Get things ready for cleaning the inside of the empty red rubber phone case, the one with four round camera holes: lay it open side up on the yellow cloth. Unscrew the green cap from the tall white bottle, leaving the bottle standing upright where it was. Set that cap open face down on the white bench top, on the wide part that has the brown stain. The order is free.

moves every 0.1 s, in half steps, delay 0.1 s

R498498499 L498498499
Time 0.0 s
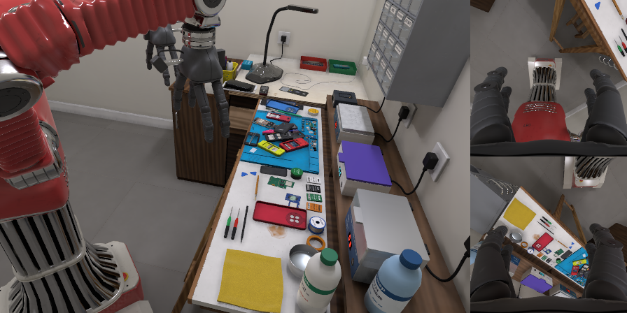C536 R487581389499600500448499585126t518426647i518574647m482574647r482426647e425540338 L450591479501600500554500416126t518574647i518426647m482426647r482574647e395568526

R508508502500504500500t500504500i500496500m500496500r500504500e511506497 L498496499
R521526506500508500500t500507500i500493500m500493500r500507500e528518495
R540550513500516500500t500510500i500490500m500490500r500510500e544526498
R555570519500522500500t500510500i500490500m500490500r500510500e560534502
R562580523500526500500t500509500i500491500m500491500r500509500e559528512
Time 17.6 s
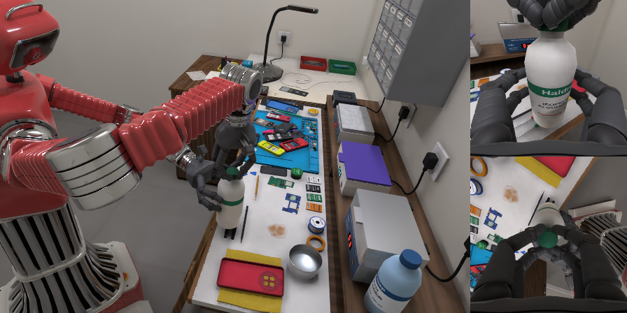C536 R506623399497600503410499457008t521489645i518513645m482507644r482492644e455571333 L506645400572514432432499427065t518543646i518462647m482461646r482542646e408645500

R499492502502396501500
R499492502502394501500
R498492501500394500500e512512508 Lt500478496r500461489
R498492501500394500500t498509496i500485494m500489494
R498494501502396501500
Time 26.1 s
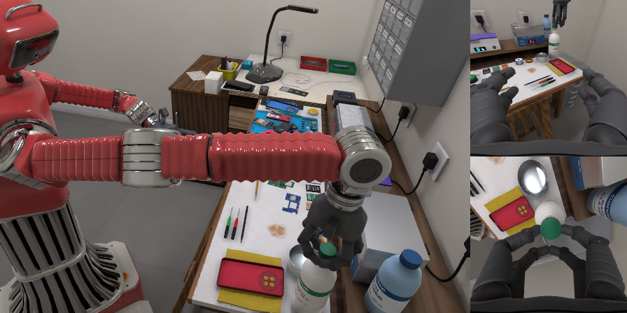C536 R550625338501600500583499445026t519483645i518525645m482505641r482495641e470579351 L475634428571520433432499427108t519562647i518438647m482438647r482562647e393645535

hold
hold
R491488525
R485484554
R478488581
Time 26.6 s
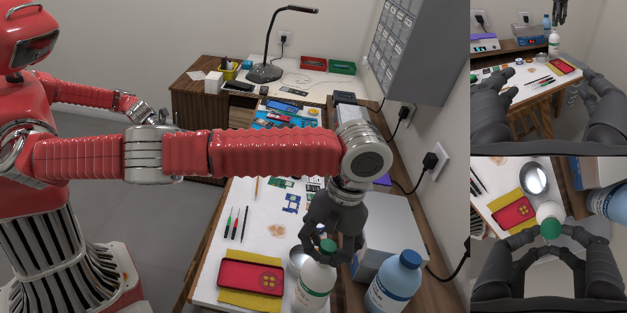C536 R549623340501600500583499445026t519483645i518525645m482505641r482495641e469578351 L475634428571520433432499427108t519562647i518438647m482438647r482562647e393645535

R473498598
R470508608e481478485
R470514610
R473530605
R475546599
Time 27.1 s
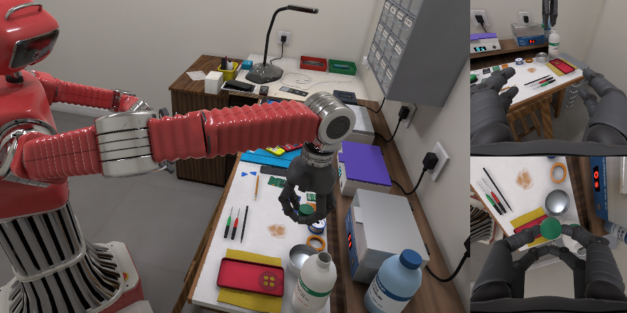C536 R543624365501600499583499445026t519483645i518525645m482505641r482495641e464570347 L475634428571520433432499427108t519562647i518438647m482438647r482562647e393645535

R477566591
R479576583
R479584575
R481590569
R483592562
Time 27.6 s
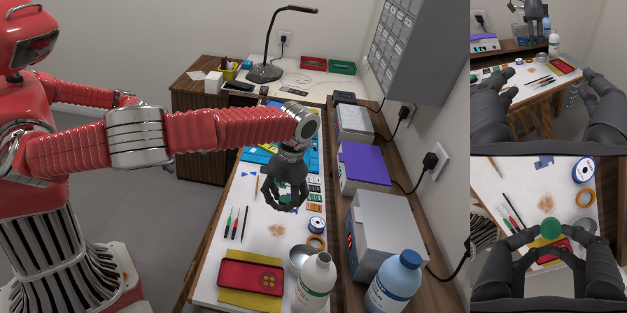C536 R537642389501600499583499445026t519483645i518525645m482505641r482495641e466570351 L475634428571520433432499427108t519562647i518438647m482438647r482562647e393645535

R484596560
R488588542
R492580523t499524489i501465484m500480488r500520488
R496560507t500509497i500486496m500492496r500508496
R498540501t500499500i500500501m500500501r500500501
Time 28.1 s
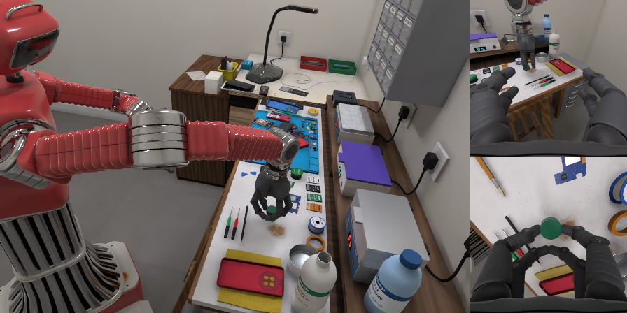C536 R534666402501600499583499445026t519483645i518525646m482505641r482495641e472577359 L475634428571520433432499427108t519562647i518438647m482438647r482562647e393645535

R499516498i500501500m500501500r500499500
hold
Rt500500499i500500499m500500499r500500499
Rt500498500i500501500m500502500r500498500
Rt500493500i500506500m500509502r500491502
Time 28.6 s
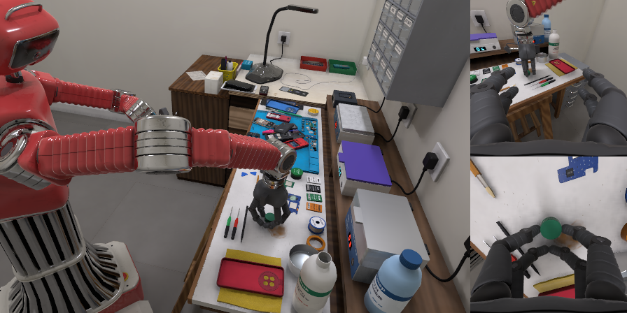C536 R534672402501600500583499445031t519481646i518528646m482507642r482493642e473579359 L475634428571520433432499427108t519562647i518438647m482438647r482562647e393645535

R500494500t500488501i500511501m500519504r500481504
R500478500t500487501i500513501m500522504r500478504
R498458499t500490500i500510500m500520503r500480503
R492434498t500495500i500505500m500513501r500487501
R486414496i500501500m500507501r500493501
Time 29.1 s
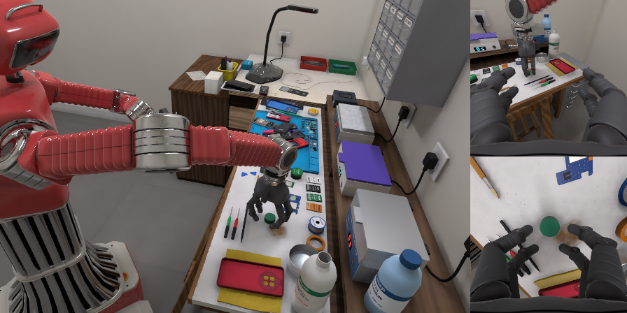C536 R534668403501600500583499445057t519467646i518540647m482528646r482472646e472577359 L475634428571520433432499427108t519562647i518438647m482438647r482562647e393645535

R480404497t500499500i500498500
R474406495m500502500r500498500
R474420495i500497500m500501500r500499500
R481438495i500497500
R488464497i500497500
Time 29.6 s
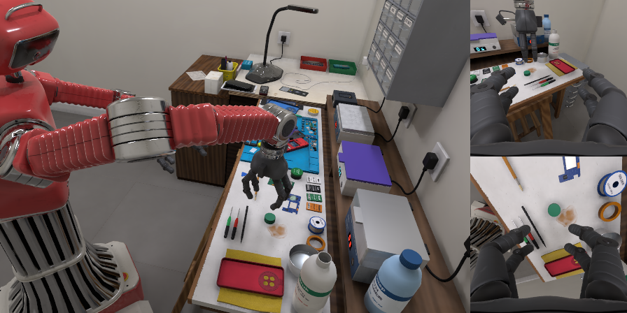C536 R529646402502600500583499445059t519464646i518539647m482536647r482465646e466568353 L475634428571520433432499427108t519562647i518438647m482438647r482562647e393645535

hold
Ri500498500
hold
hold
hold
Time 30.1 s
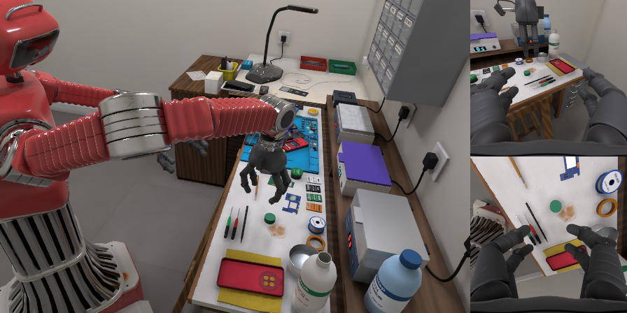C536 R528642401501600500583499445056t519464646i518536647m482536647r482464646e464566353 L475634428571520433432499427108t519562647i518438647m482438647r482562647e393645535

hold
hold
hold
hold
hold
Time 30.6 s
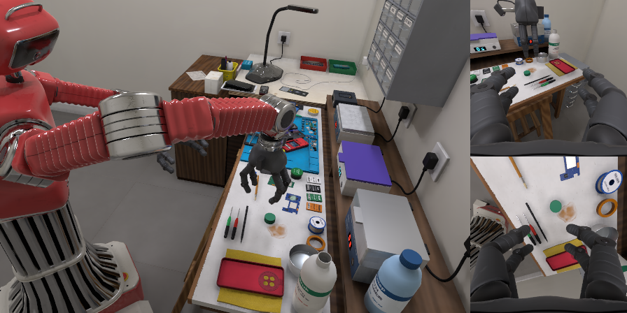C536 R528642401501600500583499445056t519464646i518536647m482536647r482464646e464566353 L475634428571520433432499427108t519562647i518438647m482438647r482562647e393645535

done
